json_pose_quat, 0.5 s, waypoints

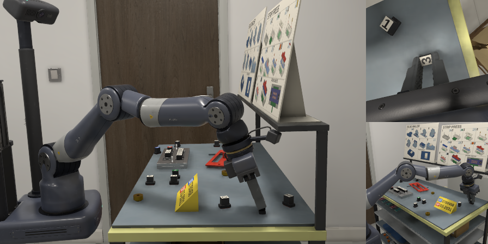R 604 -461 36, 34 -7 -94, -22 -98 0, 18. Base. Camera 351 -1225 342, 11 98 -15, 99 -11 -4
{"arm": {"position": [0.604, -0.461, 0.036], "rotation": [0.018, 0.979, -0.109, 0.173], "gripper": 0.018}, "base": [0.000, 0.000, 0.000]}

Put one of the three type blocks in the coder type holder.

{"arm": {"position": [0.586, -0.421, 0.082], "rotation": [0.021, 0.974, -0.160, 0.160], "gripper": 0.010}}
